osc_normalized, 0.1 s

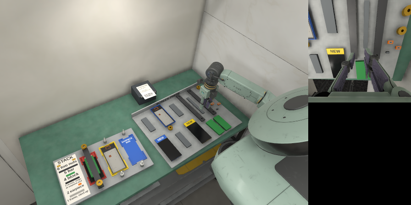R 608 -242 98, 0 1 -100, 3 -100 -1, 26. Base. Camera 62 479 1021, 56 -39 -73, -53 -84 4

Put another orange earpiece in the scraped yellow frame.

[-0.001, -0.152, -0.010, 0.000, 0.000, 0.000, 0.57, 0.000, 0.000, 0.000]
